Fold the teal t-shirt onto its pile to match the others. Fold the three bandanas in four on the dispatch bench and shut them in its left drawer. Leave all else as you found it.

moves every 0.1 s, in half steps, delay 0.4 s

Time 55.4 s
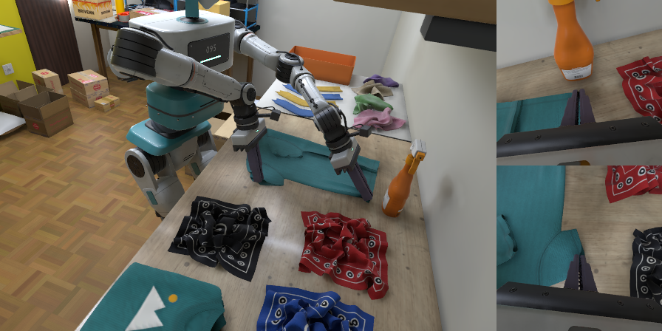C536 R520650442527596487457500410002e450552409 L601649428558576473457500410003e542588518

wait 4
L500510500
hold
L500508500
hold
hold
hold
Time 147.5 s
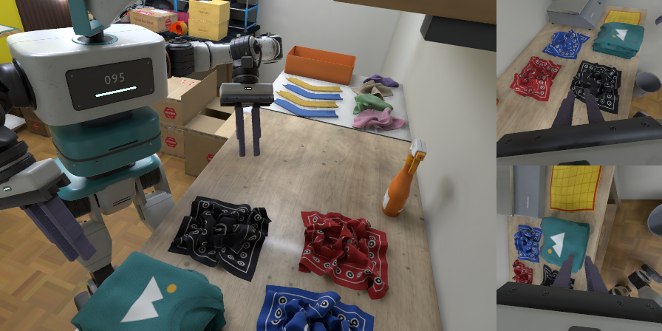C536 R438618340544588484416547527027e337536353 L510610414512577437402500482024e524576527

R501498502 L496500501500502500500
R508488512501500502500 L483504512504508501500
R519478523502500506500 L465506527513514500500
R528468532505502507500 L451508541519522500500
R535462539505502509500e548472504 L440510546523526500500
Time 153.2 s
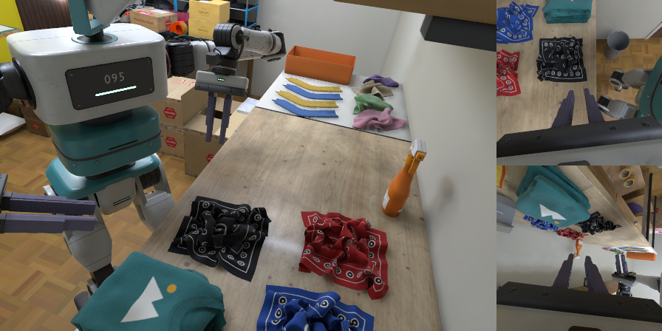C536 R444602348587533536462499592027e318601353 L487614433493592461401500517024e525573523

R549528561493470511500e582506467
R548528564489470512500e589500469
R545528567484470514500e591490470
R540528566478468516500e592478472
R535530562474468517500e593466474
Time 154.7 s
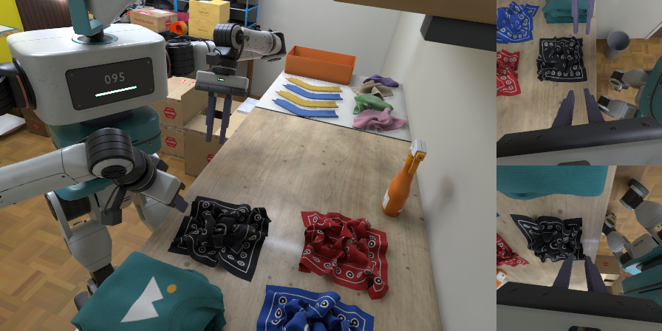C536 R470627384522585547409499543027e383591336 L487614433493592461401500517024e525573523

R499498466470496511500e529452515 Le498492501
R498498471474496509500e524458515
R500496475477498508500e519468512
R499496479483498506500e514478510
R499496485488498502500e506482506
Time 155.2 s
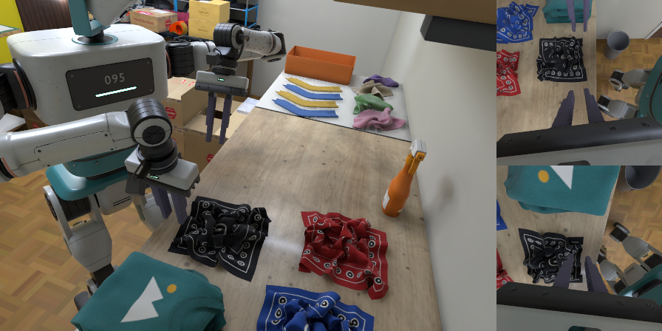C536 R470630377506598517406499535027e395575339 L487614433493592461401500517024e525573523

R499498492
R499498498498500501500
hold
R500500500
hold
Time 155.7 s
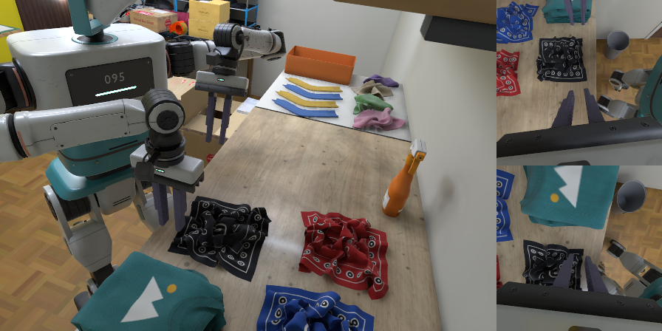C536 R470629371500600500406500533027e400567342 L487614433493592461401500517024e525572523

R500502500 L499504498502500499504
R500510500 L496514489504502499500
R500518500 L490528478508506499500
R500528500 L484542467512510498500
R500534500 L482552460513512495500
R502538499 L482558455513512495500
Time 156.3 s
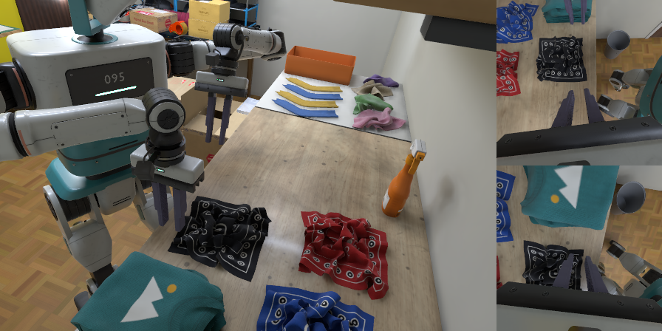C536 R470629371500600500406500533027e400566342 L487615432494592462401500517024e525572523

R502538499 L483560457516512497500
R500540500 L482560460516512497500
R500540500 L483560464511512496500
R500538500 L490566476506506498500
R500534500 L496568489
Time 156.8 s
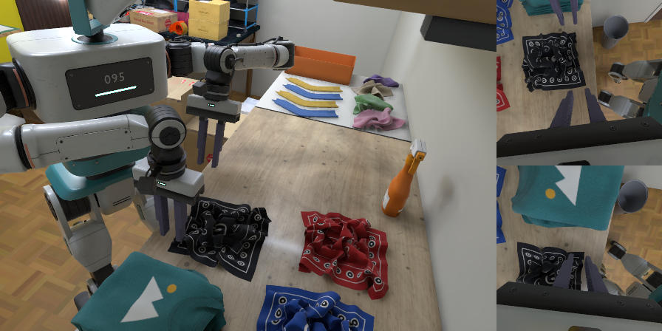C536 R470638371500600500406500533027e400570342 L482628422493596474404500527028e531573503

R500528500 L499556496e499520498
R500518500 L499540498e501510502
R500508500e500498500 L499520498e501506502
Re500492500 Le501504502
hold
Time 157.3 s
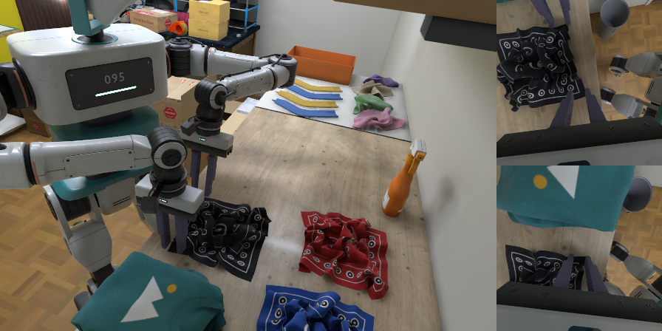C536 R470648371500600500406500533027e401575342 L479645416493598482405499533028e531580486

hold
R500500500
R500502500
R503506501 L501500497
R504508501 L503502497
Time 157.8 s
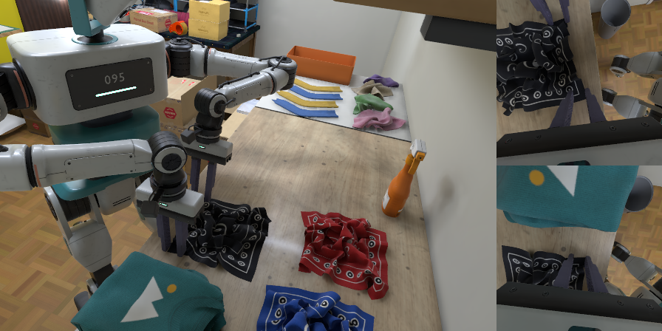C536 R470650370500600500406500533027e401576342 L479649415493598482405500532028e531582486

R503510501 L501504497
R501510502
R501510502 L500502500
hold
L502504499
R498508501
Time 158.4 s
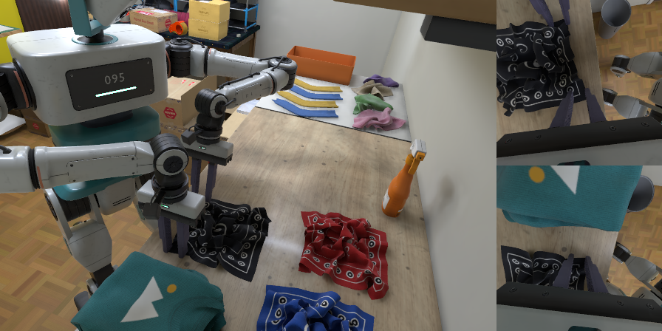C536 R470651371500600500406500533027e401577342 L480650415493598482405500532028e531582486

hold
L500502500
hold
hold
R498506501500500500491 L500500500500500500491
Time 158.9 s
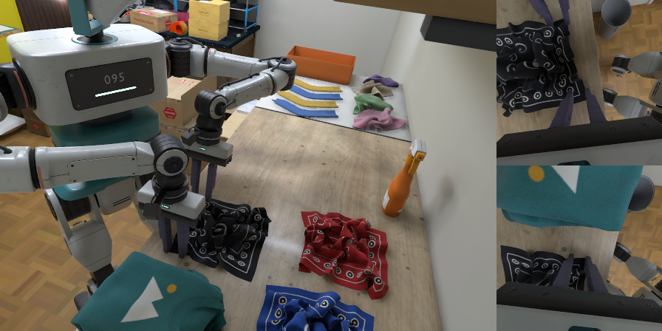C536 R470651371500600500406500533027e401577342 L480650415493598481405500532028e531582486

L500502500
R500508500
hold
R500508500500500500491 L501504497
L501504497500500500491
R498506501501500502495
L500504500500500500495
R500508500500500500497
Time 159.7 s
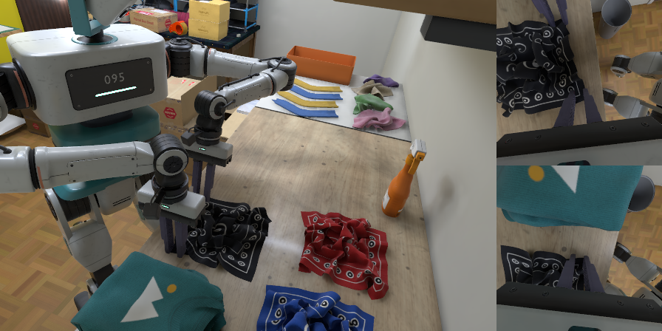C536 R470651371500600500406500533019e401577342 L480650415494598481405500532019e531582486

L498504501501500502497
hold
hold
hold
L500506500
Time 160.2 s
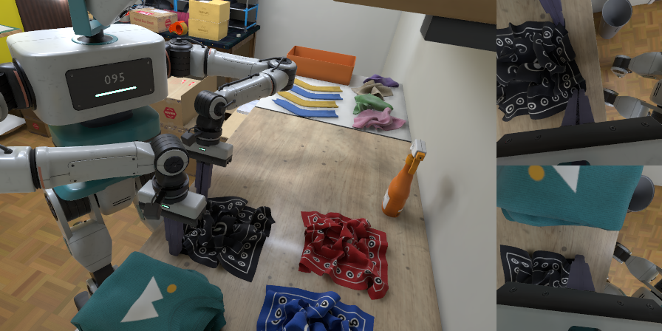C536 R471651371500600500405500533000e401577342 L480650414494598481405500532003e531582486

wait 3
L503494508
L503488516502502499500
L506482523500502500500
L509480531498502501500
L513486536494500502500
L516494539492500503500
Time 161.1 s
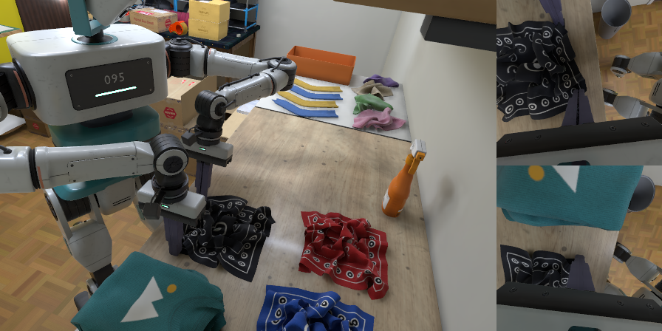C536 R471651371500600500405500533000e401577342 L480650415493598481405500532002e531582487

L518498540492500503500
L518500538492500503500
L513500531494500502500
L510500524496500501500
L507500513
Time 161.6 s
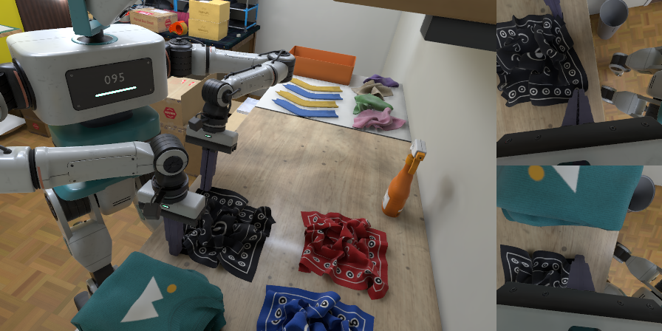C536 R471651371500600500405500533000e401577342 L482646424492597478406500533002e531581500

hold
hold
hold
hold
L502502499
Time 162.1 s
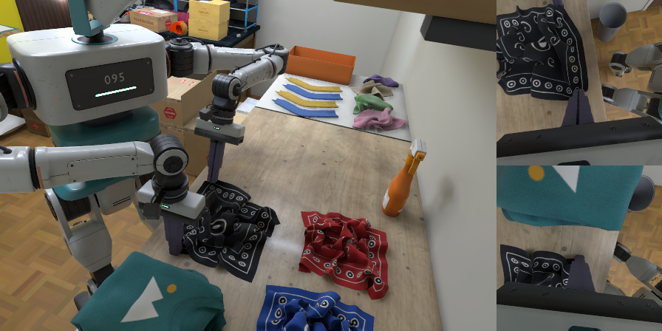C536 R471651371500600500405500533000e401577342 L486646431491596473406500533002e528581516

hold
hold
L502500499
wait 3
L505500507498500501500
L508500516
L511502519499500503500
L513502519
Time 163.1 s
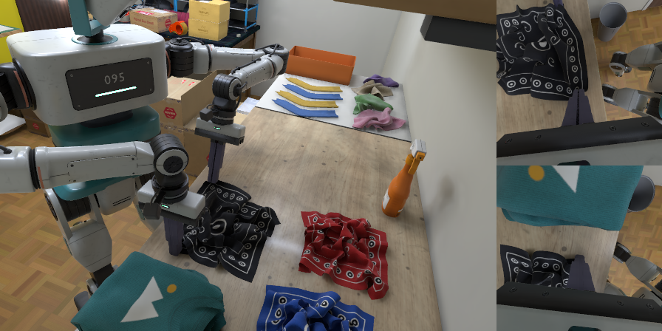C536 R471651371500600500405500533000e401577342 L486646431491596473406500533002e528581516

L510500511
L503500503
hold
hold
hold
